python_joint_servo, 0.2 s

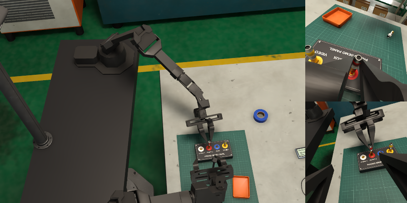R joints 17 34 73 61 77 79, 507 -152 181, -18 84 -52, 98 20 -2, 66. L joints 38 46 70 66 33 93, 521 -14 73, 22 -79 -57, -97 -25 -2, 10. Camera 458 -802 1546, -10 55 -83, 99 6 -8
right.servo_j([0.297, 0.596, 1.268, 1.066, 1.347, 1.379])
right.gripper.move(0.066)
left.servo_j([0.658, 0.811, 1.217, 1.154, 0.574, 1.625])
left.gripper.move(0.010)

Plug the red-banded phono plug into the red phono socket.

left.servo_j([0.658, 0.815, 1.217, 1.156, 0.574, 1.622])
left.gripper.move(0.000)
